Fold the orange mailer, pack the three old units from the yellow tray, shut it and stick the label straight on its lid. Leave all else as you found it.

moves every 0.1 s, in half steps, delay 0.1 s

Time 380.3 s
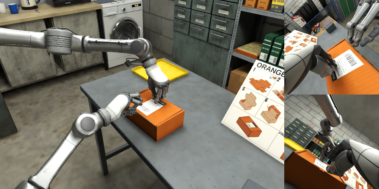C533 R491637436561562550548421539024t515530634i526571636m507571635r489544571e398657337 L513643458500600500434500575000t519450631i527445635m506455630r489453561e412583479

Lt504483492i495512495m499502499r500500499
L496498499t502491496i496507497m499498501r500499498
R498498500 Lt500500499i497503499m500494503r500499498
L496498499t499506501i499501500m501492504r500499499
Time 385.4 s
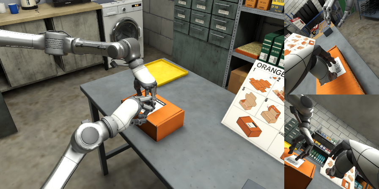C533 R501621405560562550548421539039t514523634i526579636m507579635r489544571e411644305 L498637452501600499433501574038t514478633i529423637m507424635r489457571e398590502

L459462577496494497500i498499499
L459462581496492497500t500499501i499501499
L457464581496492497500
L457462579496492497500
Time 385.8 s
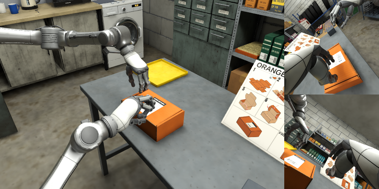C533 R501621405560562550548421539040t514523634i526579636m507579635r489544571e411644305 L491629467503600497429504571042t514479633i526420636m507421635r489457571e390590513

L459464577496494497500t500499500
L462466573496494497500i499501499e454482544
L468474558496494497500
L476480541
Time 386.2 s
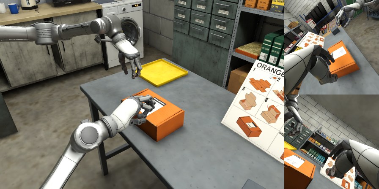C533 R501621405560562550548421539040t514523634i526579636m507579635r489544571e411643305 L482621485507600495426508566041t514478634i526421636m507421635r489457571e376587526

L487488520
hold
hold
hold
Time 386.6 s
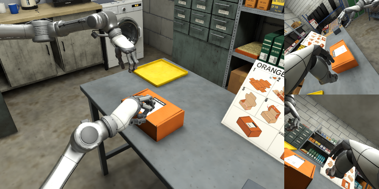C533 R501621405560562550548421539040t514523634i526579636m507579635r489544571e411644305 L480619489507600494425509566041t514478634i525421635m507421635r489457571e375586527

hold
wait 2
R496498497
hold
hold
